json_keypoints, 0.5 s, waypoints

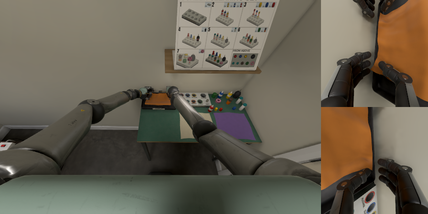R 801 -79 55, 66 2 -75, 75 2 66, 17, tips 0 -18 145, 23 17 146, 0 17 147, -23 17 147. L 800 87 56, 62 -51 -59, -69 0 -72, 18, tips 0 19 145, 23 -17 147, 0 -17 147, -23 -17 147. Base. Head 0 54. Camera 130 2 786, 58 0 -82, 0 -100 0
{"right": {"points": [721.8, -81.5, 145.3, 787.3, -79.8, 43.0, 815.3, -79.1, 67.9], "thumb": [0.0, -18.2, 144.9], "index": [23.0, 16.7, 146.5], "middle": [0.0, 17.0, 146.7], "ring": [-23.0, 17.1, 146.5]}, "left": {"points": [725.9, 148.6, 126.9, 787.1, 87.1, 41.9, 813.4, 86.9, 69.5], "thumb": [0.0, 18.6, 145.0], "index": [23.0, -16.9, 146.9], "middle": [0.0, -17.1, 146.8], "ring": [-23.0, -16.6, 146.8]}, "base": [0.0, 0.0, 0.000], "head": [0.001, 0.948]}

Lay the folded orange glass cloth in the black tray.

{"right": {"points": [721.2, -82.6, 150.3, 786.9, -81.0, 48.2, 814.9, -80.2, 73.2], "thumb": [0.0, -19.0, 145.5], "index": [23.0, 17.4, 146.6], "middle": [0.0, 17.7, 146.5], "ring": [-23.0, 17.2, 146.5]}, "left": {"points": [725.0, 149.0, 134.9, 786.4, 88.0, 49.6, 812.7, 87.6, 77.4], "thumb": [0.0, 18.7, 144.9], "index": [23.0, -17.0, 147.2], "middle": [0.0, -17.2, 146.9], "ring": [-23.0, -16.9, 147.2]}, "base": [-0.1, 0.0, 0.000]}
